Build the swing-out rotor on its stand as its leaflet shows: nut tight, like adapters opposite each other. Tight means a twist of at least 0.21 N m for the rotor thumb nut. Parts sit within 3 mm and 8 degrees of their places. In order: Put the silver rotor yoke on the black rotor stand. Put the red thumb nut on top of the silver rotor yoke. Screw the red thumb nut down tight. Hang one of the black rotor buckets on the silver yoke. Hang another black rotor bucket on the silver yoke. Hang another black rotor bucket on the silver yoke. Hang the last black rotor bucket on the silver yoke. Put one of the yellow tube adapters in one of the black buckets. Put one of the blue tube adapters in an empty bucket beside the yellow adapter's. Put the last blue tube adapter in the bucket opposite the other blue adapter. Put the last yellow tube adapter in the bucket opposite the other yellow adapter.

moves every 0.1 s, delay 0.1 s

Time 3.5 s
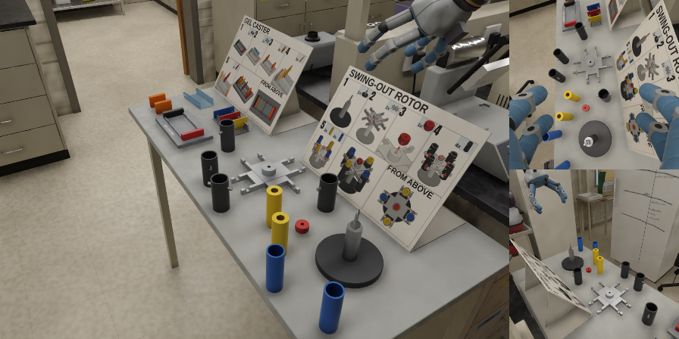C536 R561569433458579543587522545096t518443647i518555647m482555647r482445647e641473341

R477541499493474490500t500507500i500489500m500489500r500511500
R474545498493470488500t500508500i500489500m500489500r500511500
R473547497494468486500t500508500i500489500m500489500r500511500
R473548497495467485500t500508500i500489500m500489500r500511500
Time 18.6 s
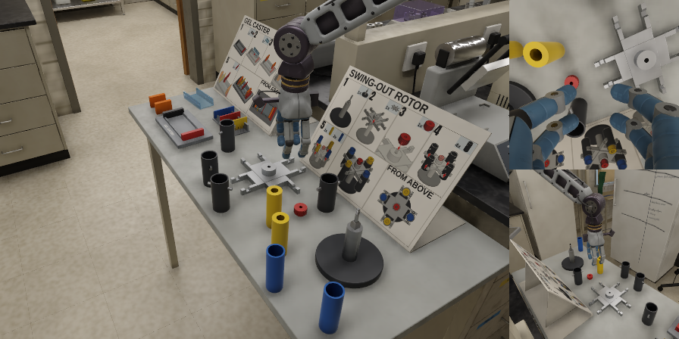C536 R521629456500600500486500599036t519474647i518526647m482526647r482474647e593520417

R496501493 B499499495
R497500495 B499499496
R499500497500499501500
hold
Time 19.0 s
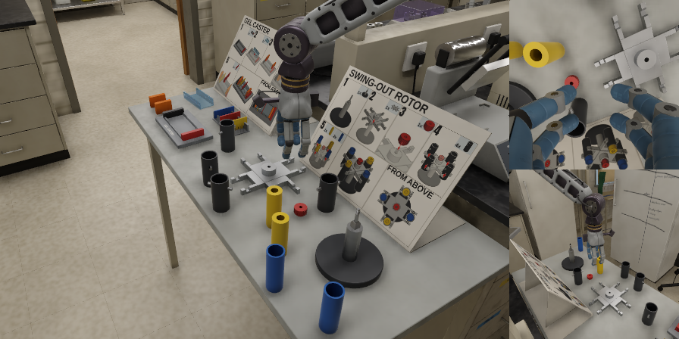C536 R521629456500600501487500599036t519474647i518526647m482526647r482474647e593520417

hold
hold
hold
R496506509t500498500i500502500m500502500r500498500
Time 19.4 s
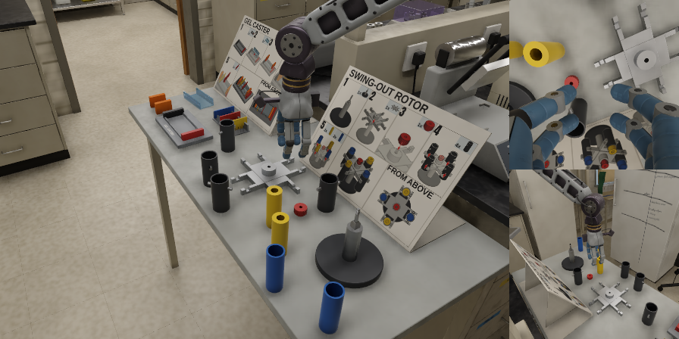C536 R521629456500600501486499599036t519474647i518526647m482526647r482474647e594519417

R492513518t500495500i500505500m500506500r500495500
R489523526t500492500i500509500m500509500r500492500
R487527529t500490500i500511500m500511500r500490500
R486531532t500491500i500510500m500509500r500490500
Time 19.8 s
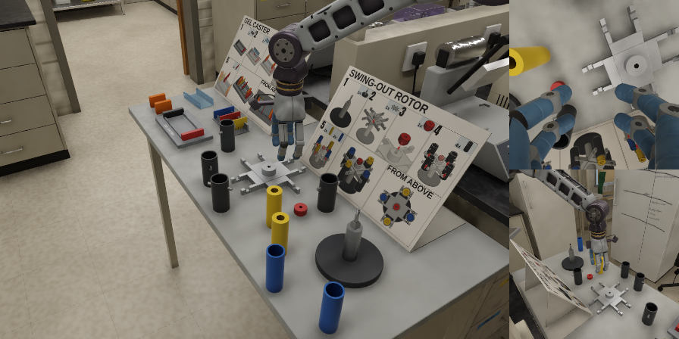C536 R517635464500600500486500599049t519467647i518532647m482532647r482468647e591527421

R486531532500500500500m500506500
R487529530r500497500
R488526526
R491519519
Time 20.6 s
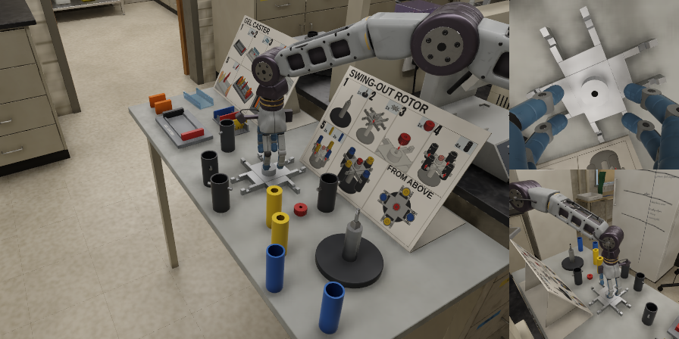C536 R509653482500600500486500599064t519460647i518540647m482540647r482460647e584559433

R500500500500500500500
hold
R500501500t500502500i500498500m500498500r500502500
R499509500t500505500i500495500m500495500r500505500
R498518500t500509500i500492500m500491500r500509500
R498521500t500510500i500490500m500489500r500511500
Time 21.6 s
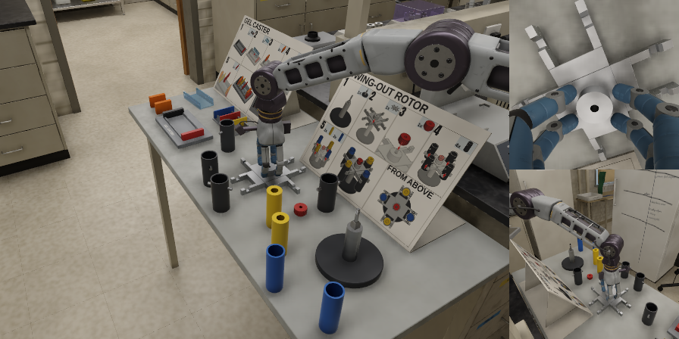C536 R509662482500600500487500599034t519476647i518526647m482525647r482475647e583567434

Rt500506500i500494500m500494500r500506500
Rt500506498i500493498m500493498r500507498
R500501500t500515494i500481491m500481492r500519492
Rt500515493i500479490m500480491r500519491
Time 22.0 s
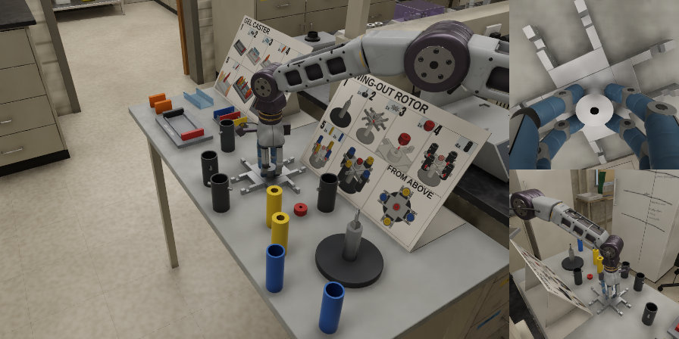C536 R509663482500600500487500599021t519482647i518519648m482518647r482482647e583567434

R500498500t499510496i500485494m500487495r500513495
R500485500t499510496i500484494m500487495r500514495
R500470500500499500500t499511496i500482493m500484494r500516494
R502454496500496501500t499513494i500480491m500482492r500518492
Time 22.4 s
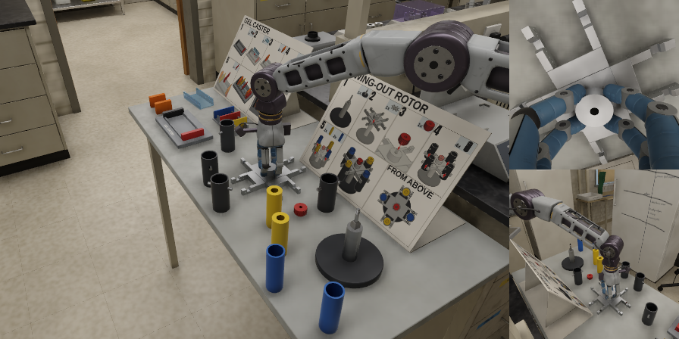C536 R509662482500600500487500599018t519484646i518518646m482516646r482484646e583566434

R506447489500494500500i500481492m500483493
R510447480500492500500t499512495r500517493
R514453473500491500500
R518459466500490500500
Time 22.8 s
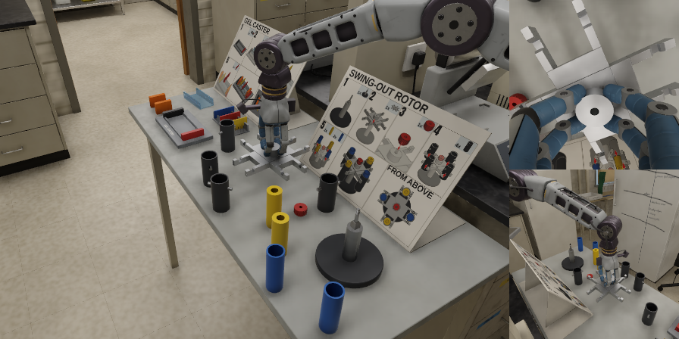C536 R511642477500600500479500598017t519484646i518518646m482516646r482484646e586546430

R520463462500489500500
R522470459500489499500
R523474457500489499500
R524478455500489500500
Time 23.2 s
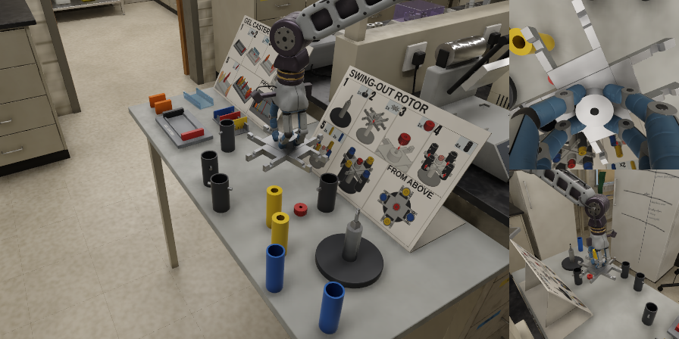C536 R519627462499600501464499593017t519484646i518518646m482516646r482484646e593522420

R525481455499490500500
R525486454499491499500
R524490455499492499500
R520497463500494499500
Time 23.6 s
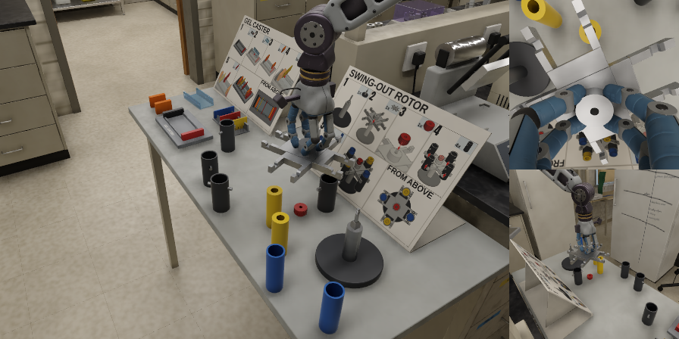C536 R530620442499600500451499587017t519484646i518518646m482516646r482484646e602506409

R514503473500495500500
R507504486
R503499495
hold
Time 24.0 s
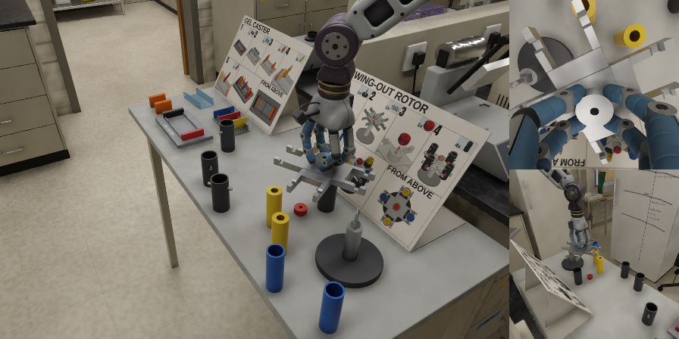C536 R536621430499600501444499583017t519484646i518518646m482516646r482484646e605500402

hold
R504497493500504499500
R509496484500509499500
R513496475500513500500
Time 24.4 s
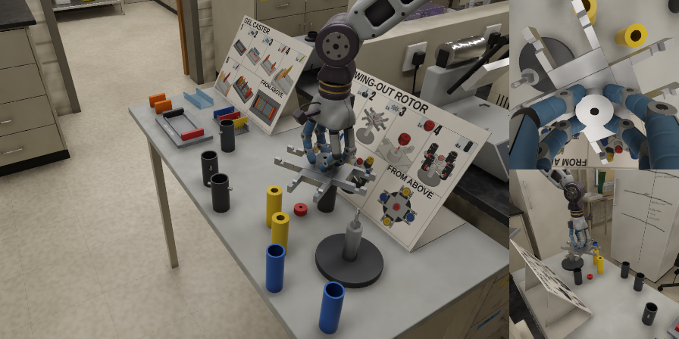C536 R537621429500600500446500584017t519484646i518518646m482516646r482484646e606499402

R514498471500515500500
R516500469500516500500
R516500469499516500500
R517501469499516500500
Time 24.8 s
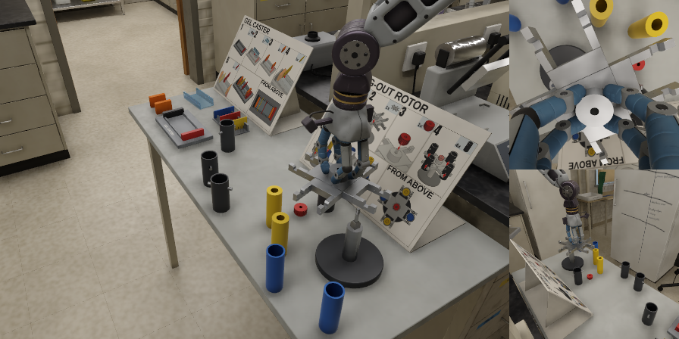C536 R542621418500600501465500594017t519484646i518518646m482516646r482484646e609495396

R515502472500515499500
R511503478500512499500
R508503485500508500500
R504501492500504500500
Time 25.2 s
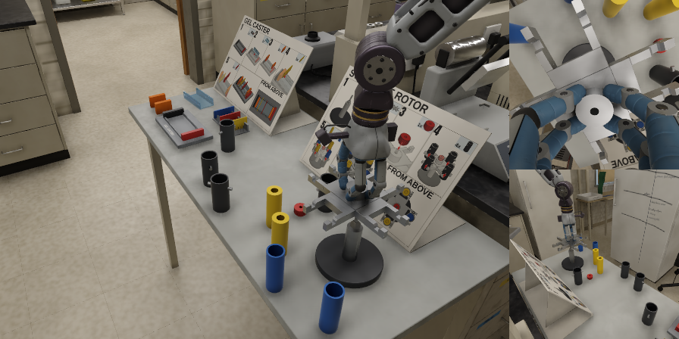C536 R548622406501600500485500599017t519484646i518518646m482516646r482484646e612492390

hold
hold
R500498500499500500500
hold
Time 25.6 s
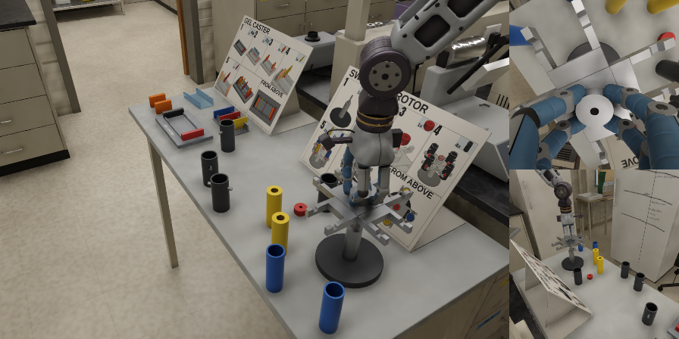C536 R549623404501600500489500599017t519484646i518518646m482516646r482484646e612492389

hold
R501500500501501500500
R501502500
R501505500
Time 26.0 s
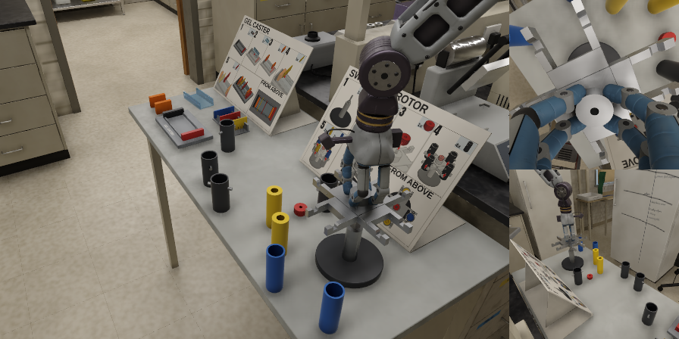C536 R549623404501600500490500599017t519484646i518518646m482516646r482484646e612492390

R500507501
R500509500
R500509500
R501510500t499512495i501480492m501483493r501516493
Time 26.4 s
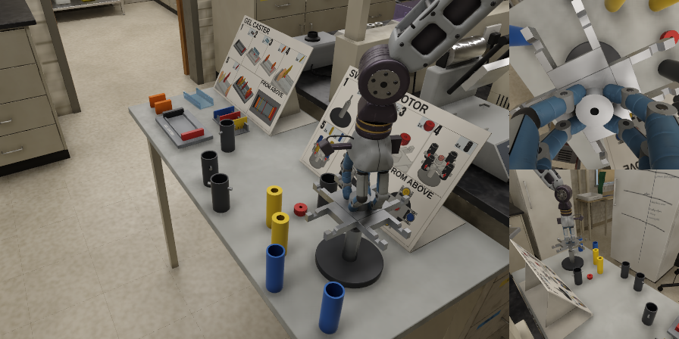C536 R549627404501600500490500599017t519484646i518518646m482516646r482484646e610493390

R501509500
R500505500
hold
hold
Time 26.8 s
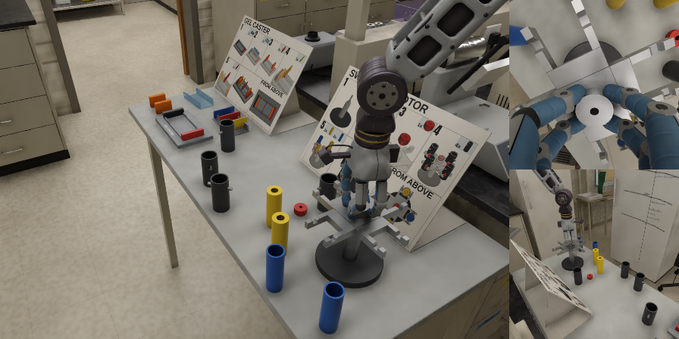C536 R550631404501600500490500599017t519484646i518517646m482516646r482484646e607495391

hold
R500502500
R500507500
R500509500i501481492m501483493r501516493
R500508500
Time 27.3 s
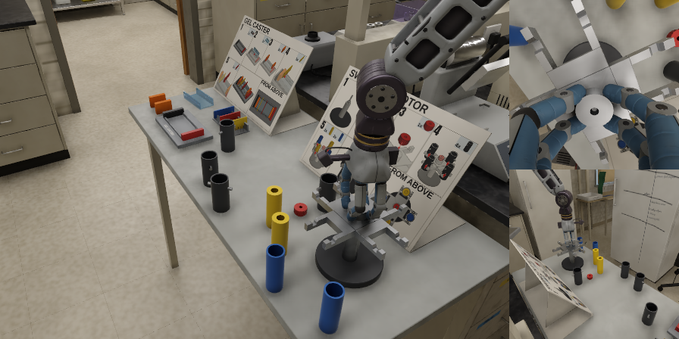C536 R550633404501600500490500599017t519484646i518517646m482516646r482484646e606496391

R500506500
R500505500
R500503500
R500502500
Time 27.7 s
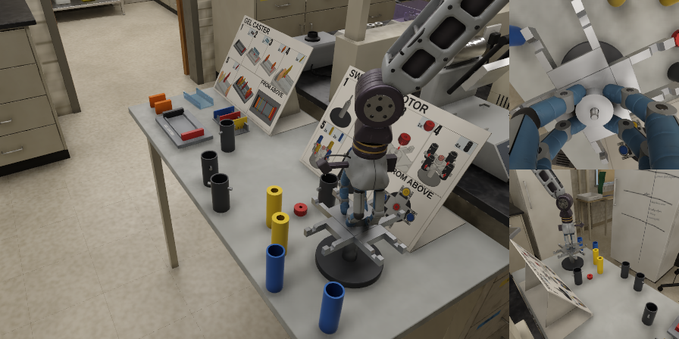C536 R550636404501600500490500599017t519484646i518517646m482516646r482484646e604498391

Ri501481492m501483493r501516494
Ri501481492m501483493r501516494
Ri501480492m501483493r501517494
Ri501480492m501483493r501517493
R500502500t499509496i501485494m501487495r501513495
Rt500503499i500495499m500495499r500504499
Rt500499500i500501500m500501500r500499500
hold
Rm500501500
Rt500499500i500501500m500501500r500499500
Rt500497500i500503500m500503500r500497500
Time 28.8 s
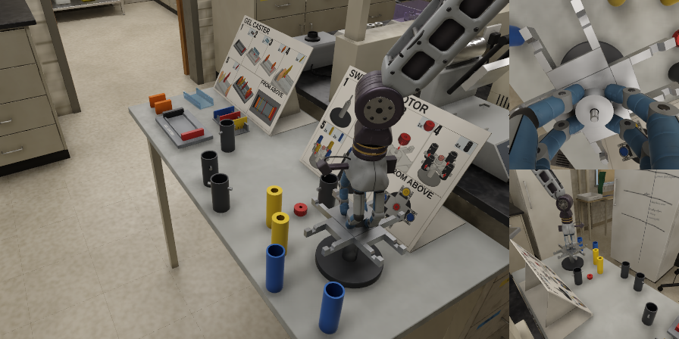C536 R550637404501600500490500599021t519482646i518519646m482518646r482482646e604498391

Rt499492500i500507500m500507500r500493500
Rt499487500i500512500m500512500r500488500
Rt499485500i500515500m500512500r500485500
Rt500488500i500514500m500507500r500487500
Rt500496500i500510500r500490500
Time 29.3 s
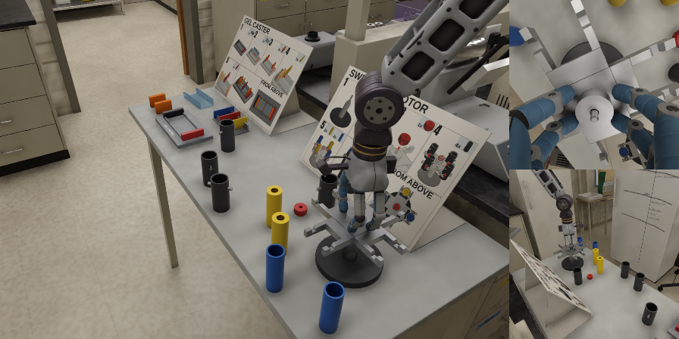C536 R549637404501600500490500599044t518469646i518529646m482529646r482472646e604498392

Ri500502500r500497500
Rt500504501i500496501r500504501
hold
Ri500495500
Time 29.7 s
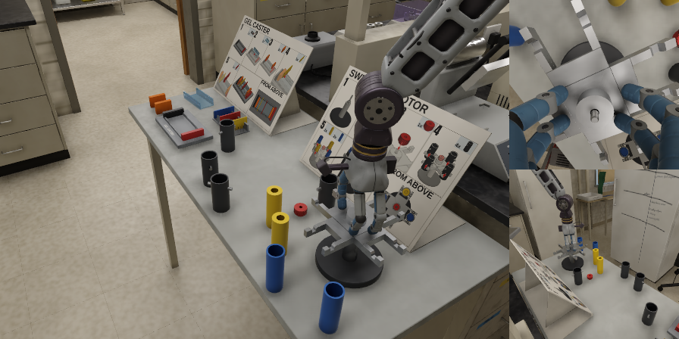C536 R549637404501600500490500599055t518465646i518536646m482531646r482464646e604498391

Rt500506499i500492499m500492499r500507499
R500491501501497500500t500513497i500484496m500483496r500516496
R500478501501493500500t500501500i500500501m500501501r500499500
R497470506500480500500i500504501r500495501
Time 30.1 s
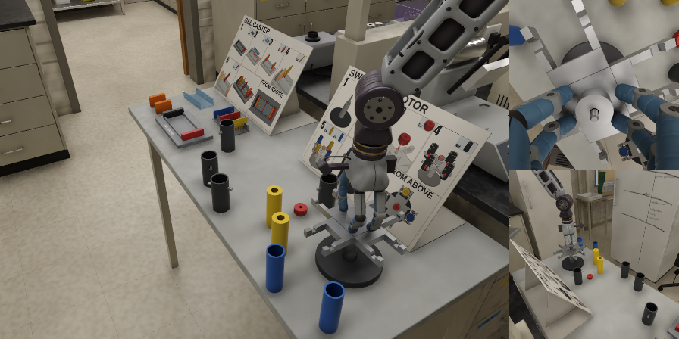C536 R549636404501600500488500599038t518473646i518527645m482524645r482474646e604498391

R492472513500466500500m500510502
R489481519500458500500i500503500
R487490522500456500500
R487498523500456499500
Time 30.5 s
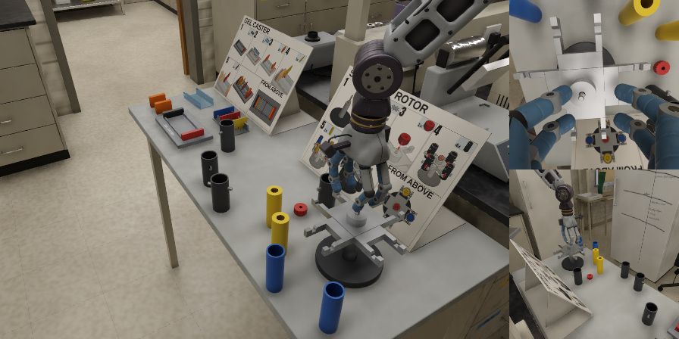C536 R547625409500600501448499585045t518469647i518530647m482531647r482470647e610494392

R487501522500455500500
R488503521500455500500
R489506521500455500500
R489507520501455500500
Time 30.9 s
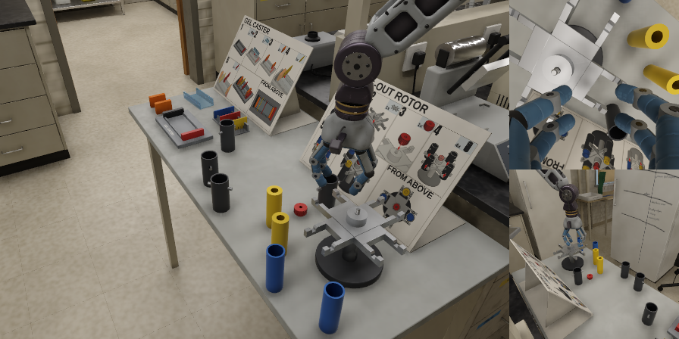C536 R542625418500600500407500536045t518469647i518531646m482531647r482469647e607497397

R489508520501455500500
R489508519500455500500
R489510520500455500500
R489511520500455500500
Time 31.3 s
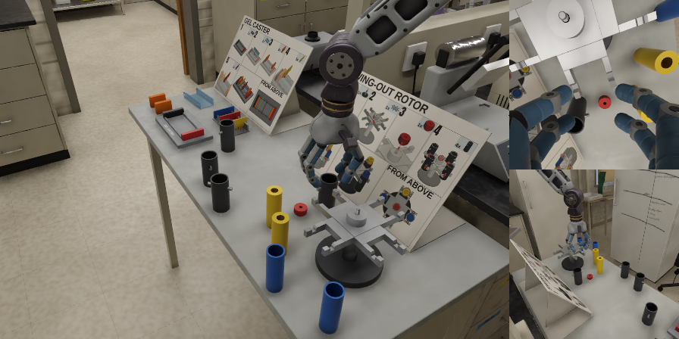C536 R537628427500600500404500472045t518469647i518531646m482531647r482469647e603502402

R489512519500454500500
R489514519501454500500
R489516519501454500500
R489520519500454500500
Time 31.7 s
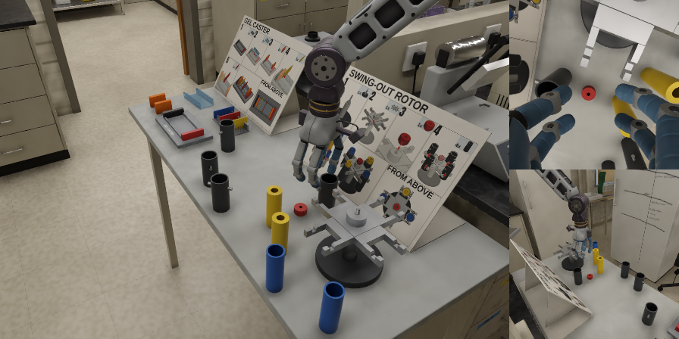C536 R532633435500600500442500418045t518469647i518531646m482531647r482469647e598508407

R490523519500455500500
R492532514501463500500
R495540508501474500500
R498541503500485500500
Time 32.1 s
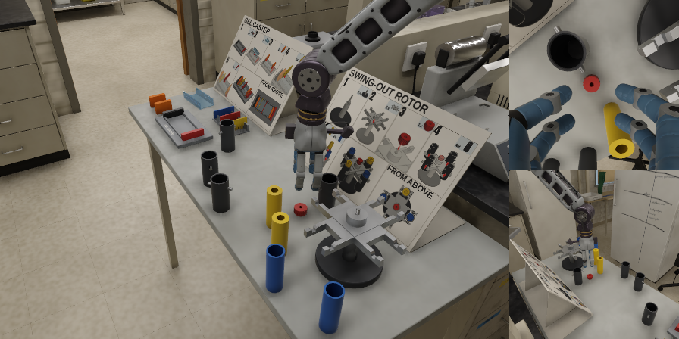C536 R528643443500600500501500400045t518469647i518531646m482531647r482469647e592518413

R500533501
R500520500
R500508500
hold
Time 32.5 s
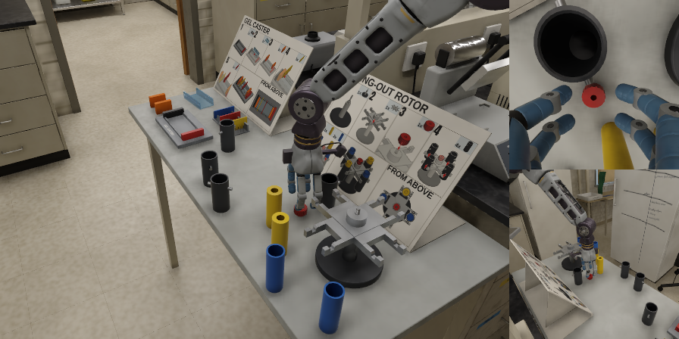C536 R528657444500600500514500401045t518469647i518531646m482531647r482469647e588527416

hold
R499508500t500503500i500497500m500497500r500503500
R498517500t500507500i500494500m500494500r500506500
R498520500t500509500i500491500m500491500r500509500
